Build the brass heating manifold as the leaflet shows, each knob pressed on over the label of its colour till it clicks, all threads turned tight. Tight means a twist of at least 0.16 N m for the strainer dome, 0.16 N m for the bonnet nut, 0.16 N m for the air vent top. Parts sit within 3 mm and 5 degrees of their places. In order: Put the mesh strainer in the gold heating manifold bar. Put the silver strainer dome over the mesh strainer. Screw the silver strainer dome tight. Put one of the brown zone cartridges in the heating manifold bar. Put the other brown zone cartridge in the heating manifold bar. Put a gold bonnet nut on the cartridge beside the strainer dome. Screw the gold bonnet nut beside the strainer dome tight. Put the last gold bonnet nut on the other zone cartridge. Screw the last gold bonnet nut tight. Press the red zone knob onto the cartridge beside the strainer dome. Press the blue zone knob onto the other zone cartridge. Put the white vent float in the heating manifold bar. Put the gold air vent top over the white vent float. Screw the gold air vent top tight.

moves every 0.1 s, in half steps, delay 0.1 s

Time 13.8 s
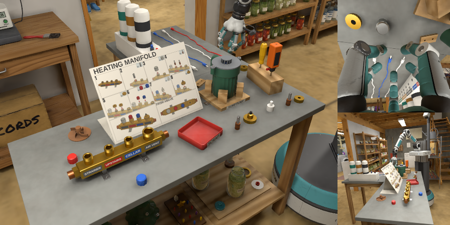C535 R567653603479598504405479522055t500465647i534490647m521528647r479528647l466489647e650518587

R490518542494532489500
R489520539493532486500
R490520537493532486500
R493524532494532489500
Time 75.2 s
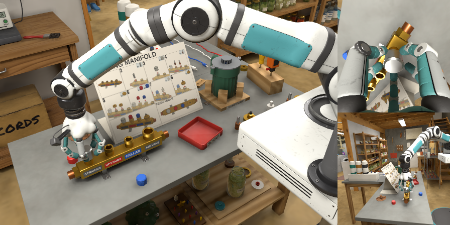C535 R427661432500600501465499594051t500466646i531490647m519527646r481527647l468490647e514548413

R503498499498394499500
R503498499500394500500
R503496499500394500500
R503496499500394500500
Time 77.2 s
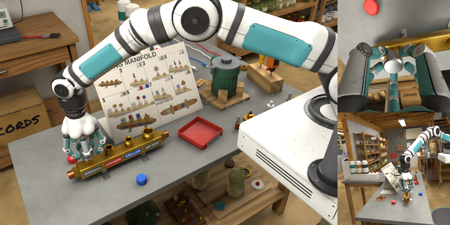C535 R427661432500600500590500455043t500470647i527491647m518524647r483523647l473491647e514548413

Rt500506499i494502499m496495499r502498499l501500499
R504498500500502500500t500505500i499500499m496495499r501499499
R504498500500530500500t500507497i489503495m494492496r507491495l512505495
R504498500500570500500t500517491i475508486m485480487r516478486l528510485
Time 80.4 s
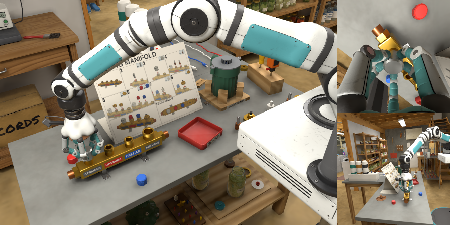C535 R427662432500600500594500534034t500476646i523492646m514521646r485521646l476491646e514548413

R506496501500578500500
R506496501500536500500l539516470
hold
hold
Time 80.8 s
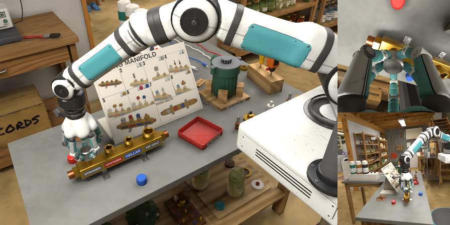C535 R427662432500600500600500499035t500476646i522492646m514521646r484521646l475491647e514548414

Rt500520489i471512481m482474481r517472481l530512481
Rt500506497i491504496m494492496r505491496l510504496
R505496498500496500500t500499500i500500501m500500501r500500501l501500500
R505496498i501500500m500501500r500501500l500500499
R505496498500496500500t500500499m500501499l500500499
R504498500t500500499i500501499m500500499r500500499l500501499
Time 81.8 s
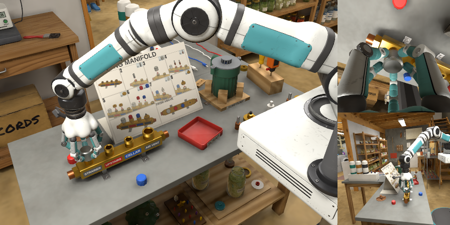C535 R427662432500600500599500517048t500468646i530490646m518526646r481526646l469490646e514548414

R503498499500398500500t500499500i502499500l499500500
R503496499500394500500t500501501i500500501
R503496499500394500500
R503496499499394502500
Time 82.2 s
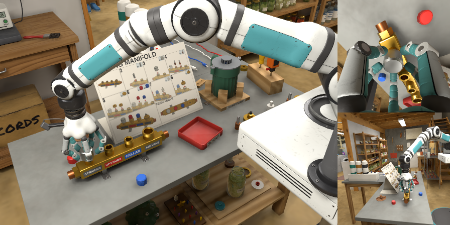C535 R427662432501600500559499581050t500467647i532490647m519527646r480527646l468489646e514548413

R503498499499394502500
R504498500500394500500
R504498500500394500500
R503496499500394500500
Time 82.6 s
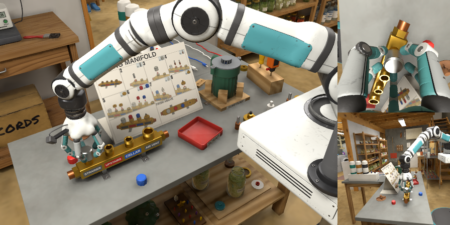C535 R427662432500600500484500599050t500467647i532490647m519527646r480527646l468490646e514548413

R503496499500394500500
R503496499500394500500
R503498499500394500500
R502498501500394500500
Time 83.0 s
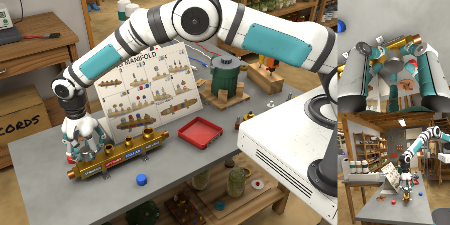C535 R427662432500600500418500558050t500467647i532490647m519527646r480527646l468490646e514548413

R503498499500394500500
R503498499500394500500
R503496499500394500500
R504496500500394500500
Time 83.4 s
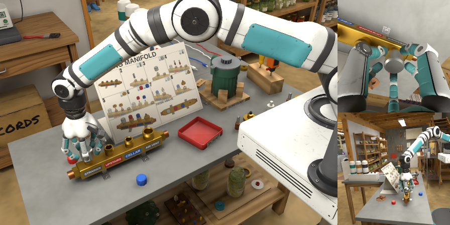C535 R427662432500600500402500482050t500467647i532490647m519527646r480527646l468490646e514548413

R504498500500394500500
R503498499500394500500
R503498499500394500500
R503498499500394500500
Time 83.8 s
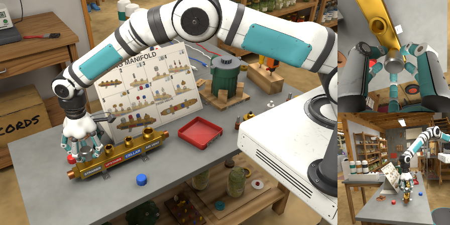C535 R427662432500600500444500417050t500467647i532490647m519527646r480527646l468490646e514548414

R503498499500394500500
R503496499500394500500
R503496499500394500500
R503496499500394500500
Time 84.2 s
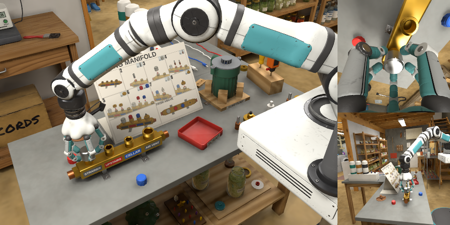C535 R427662432500600500519500402050t500467647i532490647m519527646r480527646l468490646e514548413

R504498500500394500500t500501500i499500500l500500501
R504498500499394502500t500505500i495501500m498497501r502497501l503501501
R503496499499394502500t500506500i495502500m497496500r503497500l504501500
R503496499500422500500t500506500i495502500r503496500l505502500
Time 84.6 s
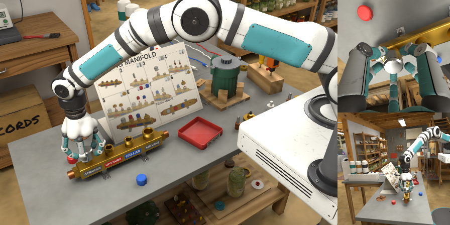C535 R427662432500600500583500445045t500471647i529491647m518525647r481525647l470490647e514548414

R503498499500466500500t500506500i494502500m497495500r504495500l505502500
Rt500501500i494502500m497496500r503496500l505502500
R504498500500502500500i494502500m497496500r503496500l505502500
R504498500500530500500t500509496i490503495m494492495r506492495l510503495
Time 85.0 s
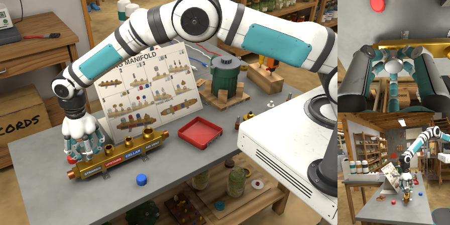C535 R427662432500600500591500458039t500473648i524492648m516522647r484522647l473491648e514548414

R503498499500570500500t500522489i475508484m485479485r516479485l526508485
R503500499500596500500t500531481i463513471m477469473r523468473l538512472
R503498499500604500500t500532479i461513468m476468470r524466469l540512469
R503496499502604501500t500531480i462513470r523466470l540510470
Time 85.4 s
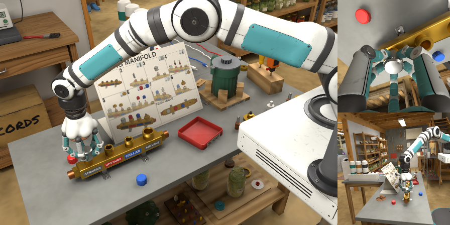C535 R427662432500600500549500413035t500476646i522492646m516520646r485521646l475493646e514548414

R503496499502604501500
R503496499500604500500m475469471
R502496501500604500500
R502496501500604500500
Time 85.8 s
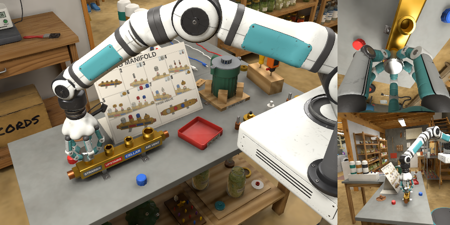C535 R427662431500600500473500404034t500476646i522492646m516520646r485521646l475493646e514548413

R502496501500606500500
R502496501500606500500i463513470l540508470
R502496501502604501500
R502496501502604501500
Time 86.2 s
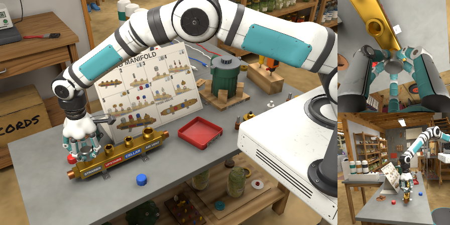C535 R427662431500600500413500450034t500476646i522493646m515520646r485521646l475493646e514548413

R502496501500604500500
R503496503500604500500
R503496503500604500500m474470471
R503496503500606500500
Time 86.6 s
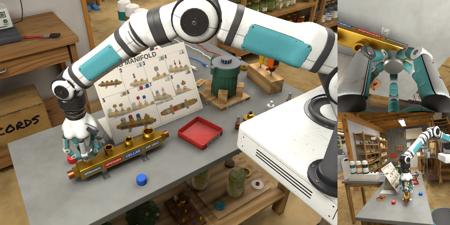C535 R427662431500600500403500525034t500476646i522493646m515520646r485521646l475493646e514548413

R503496503500606500500
R505496504502604501500
R505496502502604501500
R505496502500604500500
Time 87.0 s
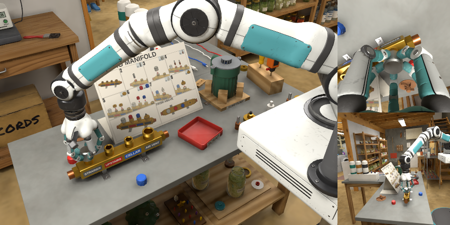C535 R427662431500600500449500586034t500476646i522493646m515520646r484521646l475493646e514548413

R505496502500604500500
R505496502500604500500
R505496502500606500500
R505496502500606500500
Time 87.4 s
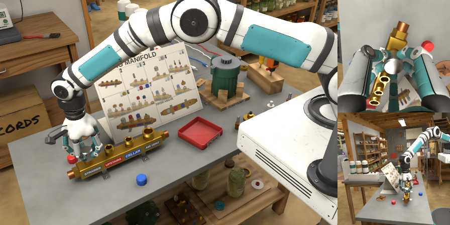C535 R427662431500600500525500597034t500476646i522493646m515520646r484521646l475492646e514548414

R506496501502604501500
R506496501502604501500
R506496501500604500500
R506496501500604500500
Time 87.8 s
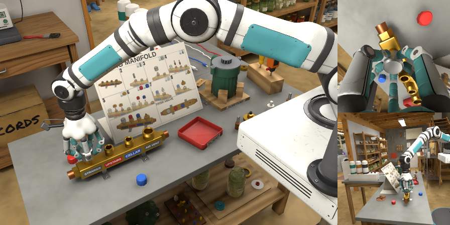C535 R427662432500600500586500552034t500476646i522493646m515520646r484521646l475492646e514548414

R506496501500604500500
R507496499500578500500
R505496498500536500500
hold
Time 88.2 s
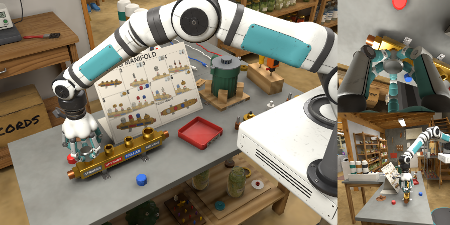C535 R427662432500600500600500500034t500476646i522493646m514520646r484521646l475492646e514548414

hold
Rt500522487i472510481m481477482r519475481l531507481
Rt500507497i491503496m494493496r506492496l510502496
R505496498500496500500t500499500i500500501m500500501r500500501l500500501
Ri501500500m500501500r500501500l499500500
R504496500501496498500t500500499
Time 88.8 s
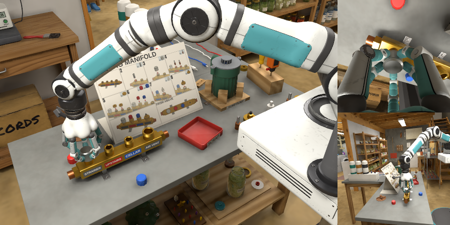C535 R427662432500600500600500501039t500473647i524492647m516522647r483522647l473491647e514548414

Rt500500499i500500499m500500499r500500499l500500499
R503498499500496500500t500498499i502500499m502502499r498502499l498500499
R503498497499490502500t500495499i506498499m504505499r497505499l495499499
R503496499500454500500t500494500i508498499m504505500r497505500l495498500
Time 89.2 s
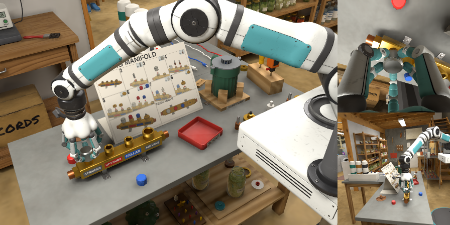C535 R427662431500600500600500505043t500471646i527492646m517524646r482524646l471491646e514548414

R503496499500416500500t500496500i505498500r499503500l497499500
R503498499500398500500t500499501m501501501r500501501l500499501
R504498500500394500500
R504498500500394500500i500500501
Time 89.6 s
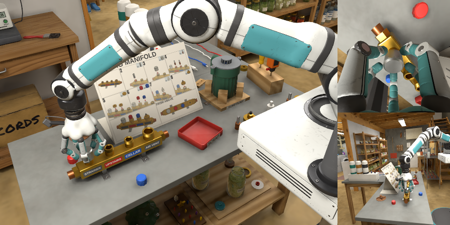C535 R427662431501600500573499568051t500467647i532490646m520527646r480527647l468490647e514548413

R502496501499394502500
R502496501499394502500
R503498499500394500500
R503498499500394500500
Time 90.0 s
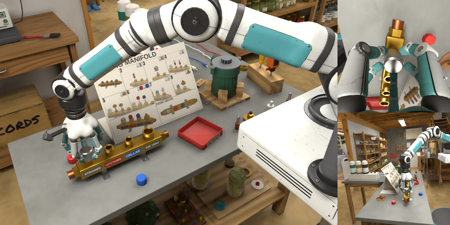C535 R427662432500600500503500600050t500467647i532490647m519527646r480527647l469490647e514548413

R503498499500394500500
R504496500500394500500
R504498500500394500500
R503498499500394500500
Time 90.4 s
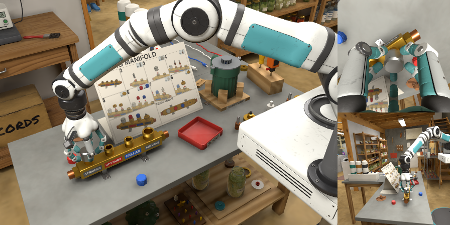C535 R427662432500600500431500572050t500467647i532490647m519527646r480527647l469490647e514548414

R503498499500394500500
R503496499500394500500
R503496499500394500500
R503496499500394500500
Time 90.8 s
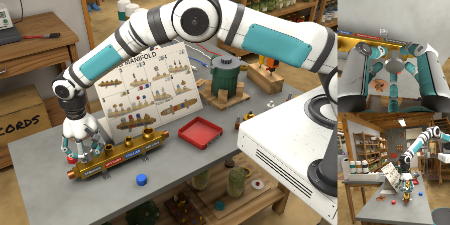C535 R427662432500600500400500502050t500467647i532490647m519527646r480527647l469490647e514548414

R503498499500394500500
R503498499500394500500
R504498500500394500500
R504498500500394500500
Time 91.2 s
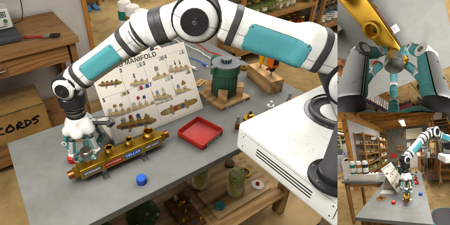C535 R427662432500600500429500430050t500467647i532490647m519527646r480527647l469490647e514548414

R503496499500394500500
R503496499500394500500
R503498499500394500500
R503498499500394500500
